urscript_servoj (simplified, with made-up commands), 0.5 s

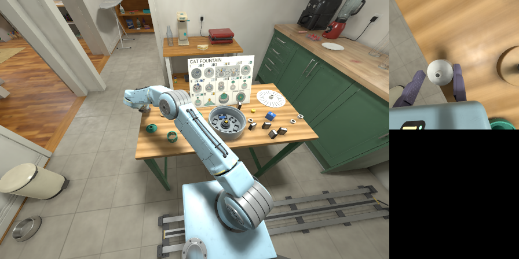R joints -30 65 23 56 -75 64 -115, 683 404 880, 48 -13 -86, -24 -97 1, 59. Torso joints 511. Base. Camera 14 176 1491, 60 -7 -80, -12 -99 0
servoj([-0.5155, 1.1360, 0.4038, 0.9733, -1.3111, 1.1253, -2.0019])
rq_move(45)
set_torso([0.511])
set_base([0.000, 0.000, 0.0000])

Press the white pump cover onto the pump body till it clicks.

servoj([-0.5118, 1.1360, 0.4061, 0.9812, -1.3106, 1.1111, -1.9885])
rq_move(119)
